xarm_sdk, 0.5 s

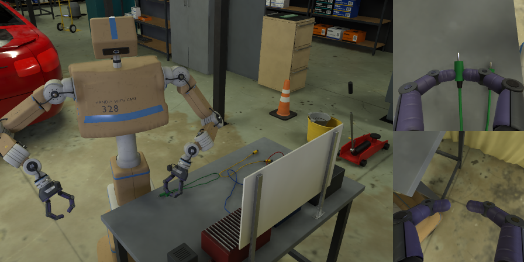R 382 -311 101, 47 39 -79, 64 -77 0, 22, tips 0 -19 130, 0 19 131. L 331 124 40, 24 -56 -79, -92 -39 0, 8, tips 0 13 129, 0 -11 130. Base. Camera 1552 -171 1054, -83 29 -48, 34 94 -1
right.set_servo_cartesian([382.1, -311.1, 101.0, -179.9, -37.8, 39.9])
right.set_gripper_position(145)
right.move_thumb(0.0, -19.3, 130.0)
right.move_index(0.0, 18.9, 130.7)
left.set_servo_cartesian([331.3, 123.8, 40.0, -179.9, -37.8, -66.8])
left.set_gripper_position(54)
left.move_thumb(0.0, 13.4, 129.1)
left.move_index(0.0, -11.2, 130.0)
base.move(0.0, 0.0, 0.0)

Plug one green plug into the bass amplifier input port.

right.set_servo_cartesian([382.2, -311.0, 101.0, -180.0, -37.8, 40.0])
right.move_thumb(0.0, -19.4, 129.8)
right.move_index(0.0, 18.9, 130.1)
left.set_servo_cartesian([396.9, 157.4, 76.0, -179.9, -37.9, -39.5])
left.set_gripper_position(0)
left.move_thumb(0.0, 6.4, 125.1)
left.move_index(0.0, 0.9, 123.0)
base.move(-0.1, -0.1, 0.0)
